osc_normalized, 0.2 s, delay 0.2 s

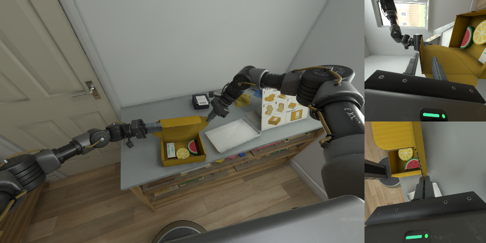R 604 -260 999, -1 51 -86, 100 2 1, 2. L 567 13 1035, -3 -100 -1, 19 0 -98, 34. Base. Head -11 46. Camera 129 -16 1519, 68 -13 -72, -19 -98 0

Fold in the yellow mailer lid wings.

[0.000, 0.000, 0.000, 0.000, 0.000, 0.000, 0.99, 0.041, 0.064, 0.012, 0.214, -0.346, -0.187, 0.39, 0.000, 0.000, 0.000, 0.000, 0.000]
